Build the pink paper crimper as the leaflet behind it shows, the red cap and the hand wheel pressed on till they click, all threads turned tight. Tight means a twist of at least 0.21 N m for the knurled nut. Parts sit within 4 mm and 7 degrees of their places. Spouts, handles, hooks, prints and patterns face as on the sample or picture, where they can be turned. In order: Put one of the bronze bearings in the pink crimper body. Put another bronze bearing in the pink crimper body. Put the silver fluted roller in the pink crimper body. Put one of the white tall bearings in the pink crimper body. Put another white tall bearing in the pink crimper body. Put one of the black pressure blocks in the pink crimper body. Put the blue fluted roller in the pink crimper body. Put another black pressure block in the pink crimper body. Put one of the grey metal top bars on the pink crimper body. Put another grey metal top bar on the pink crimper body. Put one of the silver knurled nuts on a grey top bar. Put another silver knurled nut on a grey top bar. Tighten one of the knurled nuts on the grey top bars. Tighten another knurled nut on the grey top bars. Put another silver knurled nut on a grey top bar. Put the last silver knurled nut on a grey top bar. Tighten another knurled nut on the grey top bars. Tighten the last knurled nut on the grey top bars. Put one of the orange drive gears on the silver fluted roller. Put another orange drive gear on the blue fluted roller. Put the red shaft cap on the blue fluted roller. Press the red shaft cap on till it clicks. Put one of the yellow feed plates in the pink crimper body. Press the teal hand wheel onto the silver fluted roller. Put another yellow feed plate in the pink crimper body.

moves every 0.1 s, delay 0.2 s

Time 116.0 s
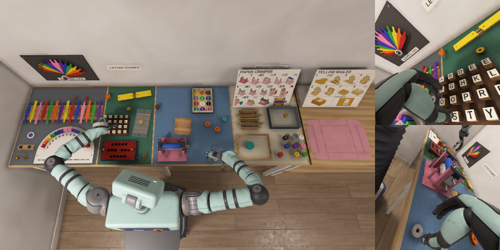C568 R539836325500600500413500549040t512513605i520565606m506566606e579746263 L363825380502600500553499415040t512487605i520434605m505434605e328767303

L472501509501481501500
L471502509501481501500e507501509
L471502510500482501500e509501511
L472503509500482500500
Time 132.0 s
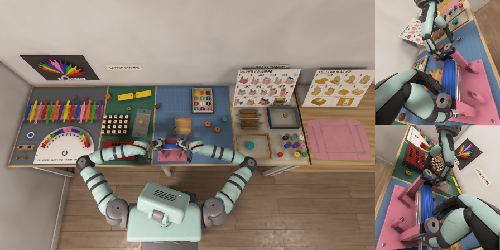C568 R492818339499600500421499561037t513515604i520564605m505564605e582779303 L456819340500600501422501438037t512485604i520436605m506436605e366770303

R496499502 L509499519
R492500504 L519498516t501494499
R488500499 L524498499t502493499
R483498496 L521499481t502496500
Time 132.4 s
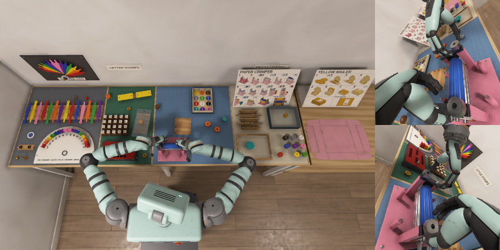C568 R491818339499600500421500561037t513515604i520564605m505564605e581779303 L458819346499600500422500438041t511490605i520436605m506436605e370771306

R477498502t500505500 L502499476t501499500
R476498513t501508500 L483498480t500501500
R491498523t498511500 L476499491t500502500
R511499526t496509499 L478500504
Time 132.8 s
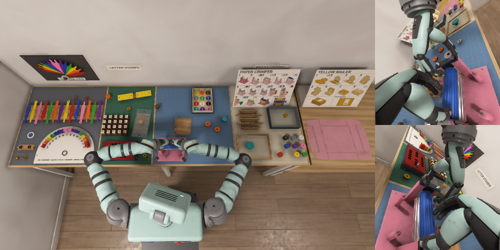C568 R484819341499600500421500561043t515508605i520563605m505564605e575780308 L464819340499600501422500438034t514483604i519436605m506436605e374771309

R523500509t498502500 L487500514t496504501
R524499489t500498500 L497499519t493501500
R515498480 L509498520500500500500t493496500
R502499478 L520498516t495493500
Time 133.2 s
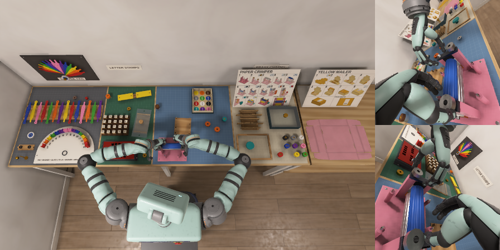C568 R488819347499600500421499561034t512518604i520564605m505564605e575780308 L456819343499600500422500438042t516491605i520436605m506436605e368770305

R490499481t504495500 L523498498t499494500
R481498487t507498500 L519498480t501497500
R474497499t509503500 L501498475t503499500
R475498513t507508500 L483499480t503500500
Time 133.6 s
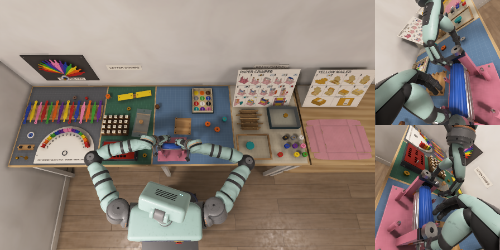C568 R489819340499600500421499561043t508508604i520564605m505564605e579780305 L465819346499600500422499438036t510485605i520436605m506436605e375771309

R491499523t503511500 L476500493t502502500
R511499525t499508500 L479500504
R523499509t497502500 L487500513t496504500
R523499489t496499500 L496499519t493501499
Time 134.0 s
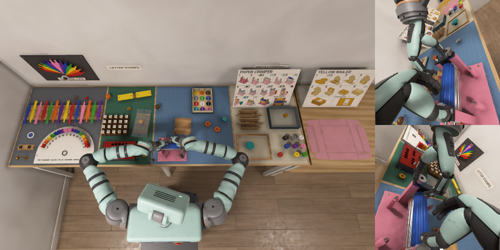C568 R482819345499600500421500561038t517513604i520564605m505564605e572780310 L460819339500600501422500438034t516483604i520436605m506436605e370771306

R514499480 L509498521t493496499
R503499477t500493501 L520498516t495493499
R491499480t504492501 L524498498t499494500
R481499486t508496501 L519497480t501497500
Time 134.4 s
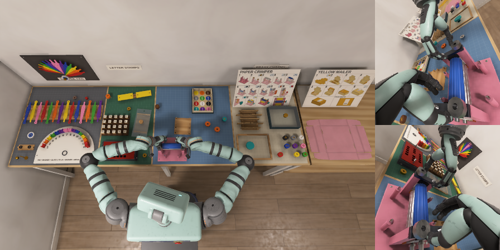C568 R491819343499600500421499561034t507518603i520564605m505564605e579779305 L459819347500600500422500438040t510489604i520436605m506436605e370771306

R474498499t509501501 L500498475t503500500
R474498513t508506501 L483499481
R491499523t503510500 L476500493
R511499525t499510500 L479500504t498504501
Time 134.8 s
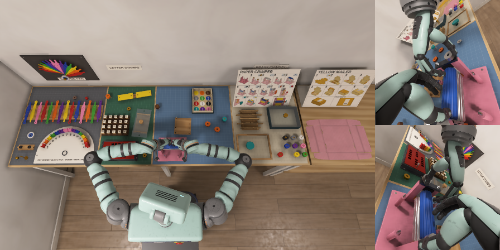C568 R484819341499600500421499561046t516505605i520564605m505564605e575780308 L464819340499600501422500438034t513483604i520436605m506436605e374771309

R523499509t496505499 L488500513
R524499489t496501499 L497499519t494500500
R515499479t497497500 L509498521t494496500
R502499477t499492501 L520498516t496493500
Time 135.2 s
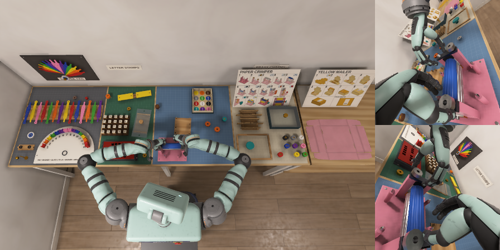C568 R488819347499600500421499561032t514520604i520564605m505564605e575780308 L456819343500600500422500438042t515491605i520436605m506436605e368770305

R490499480500500500500t503492501 L523498498t499494500
R481498486t508496501 L519497480t501497500
R474498499t509501501 L501498475t502500500
R474498513t508506501e475507515 L483499480
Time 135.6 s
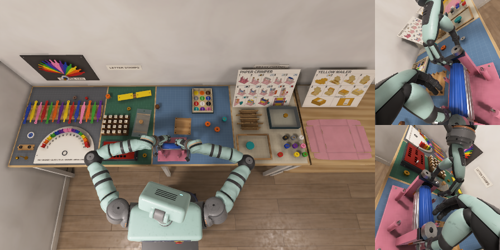C568 R489819340499600500421499561043t506509604i520564605m505564605e579779305 L464819346499600500422499438036t510485605i520436605m506436605e374771309

R491499523t503510500e487506507 L476500493
R511499526t499510500 L479500505
R523500509t496505500 L487499514t496504500
R524499489t496501500 L496499519t493500499
